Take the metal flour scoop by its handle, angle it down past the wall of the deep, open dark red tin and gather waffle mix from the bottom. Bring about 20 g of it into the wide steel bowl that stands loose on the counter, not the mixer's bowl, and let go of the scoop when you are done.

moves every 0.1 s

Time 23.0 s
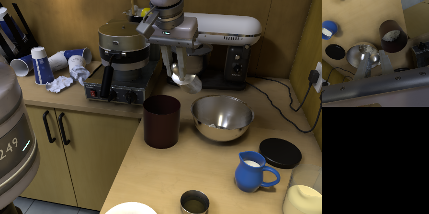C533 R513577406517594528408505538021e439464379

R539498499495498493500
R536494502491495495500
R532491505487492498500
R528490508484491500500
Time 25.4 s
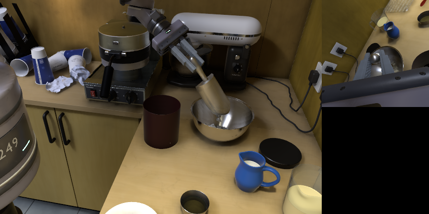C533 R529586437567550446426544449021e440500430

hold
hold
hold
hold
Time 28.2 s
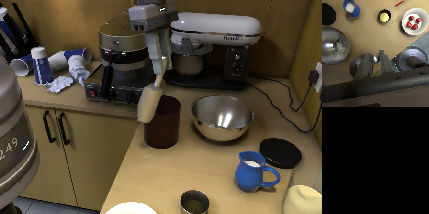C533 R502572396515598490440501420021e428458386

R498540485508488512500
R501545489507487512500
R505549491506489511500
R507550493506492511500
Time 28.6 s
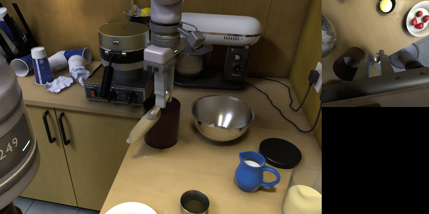C533 R502590392499600500453500412021e444469382

R509545494506495510500
R511540494505498508500
R511538495504499507500
R510536496503500506500
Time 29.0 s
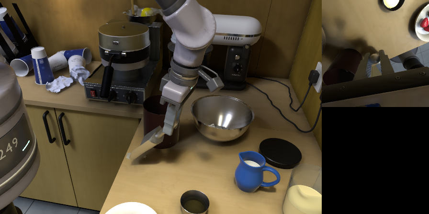C533 R507611389483598508458500409021e459488379

R515530493502500504500
R519524491
R520524490
R519525491
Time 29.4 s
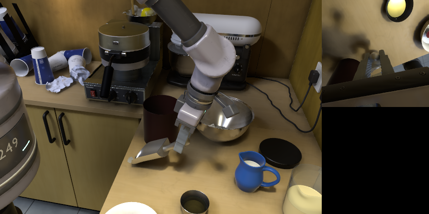C533 R515622386480597510458501409022e466504376

R517526492
R514526493
R512525493
R510524494
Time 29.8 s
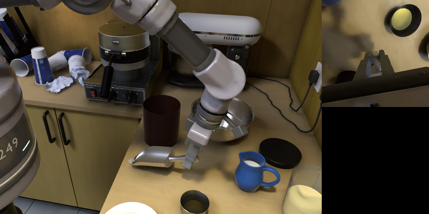C533 R521633383480597510458501409022e470518374

R508522495500500497500
R507521496502500497500
R505518497504500497500
R504516499504500496500
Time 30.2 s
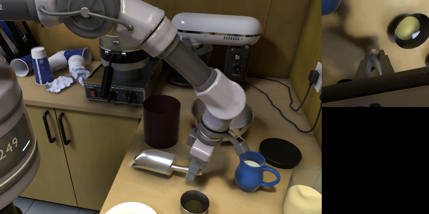C533 R523641381482597514458505409022e471527372

R503513499504500496500
R502511499504500497500
R502506499503500498500
hold
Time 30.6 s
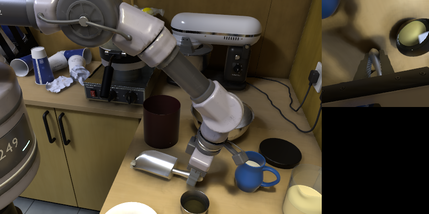C533 R524646381486597520458512410021e471530369

hold
hold
hold
hold
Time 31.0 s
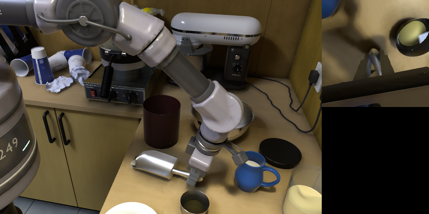C533 R524646381486597520458512410021e471530369

hold
R501500500500500500525
hold
hold
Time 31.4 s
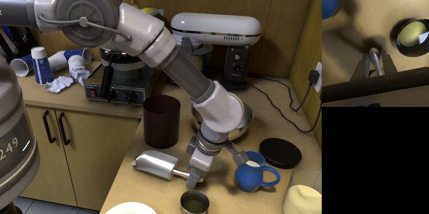C533 R524646381486597520458512410029e471531369

hold
hold
hold
R499499500
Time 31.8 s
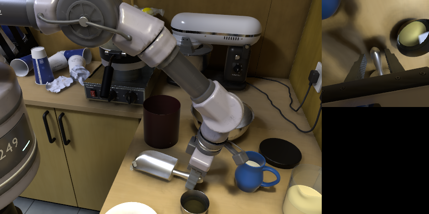C533 R524645381486597520458512410046e471530369

R500493500
R501484499
R501469499
R500457499
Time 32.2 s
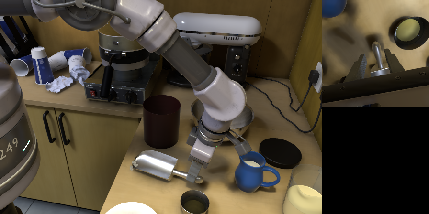C533 R524636381487597520458512410046e470523369

R500450499
R500449500
R500453500
R499460500
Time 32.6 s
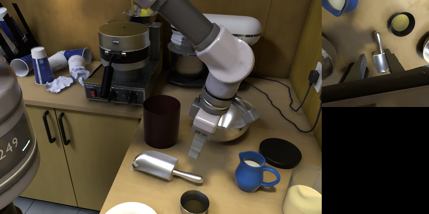C533 R524615381487597520458513410046e467506369

R499472500
R500484500
R501493500
R500498500
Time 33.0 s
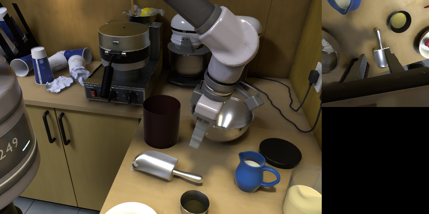C533 R524608381486597520458512410046e465501369

hold
hold
hold
hold
hold
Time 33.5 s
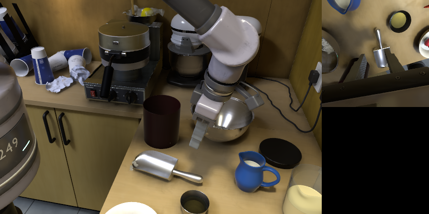C533 R524608381486597520458512410046e465501369

hold
hold
hold
hold
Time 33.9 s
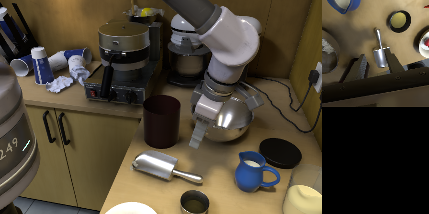C533 R524608381486597520458512410046e465501369

hold
hold
hold
hold
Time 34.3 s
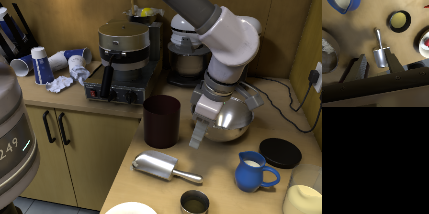C533 R524608381486597520458512410046e465501369

done
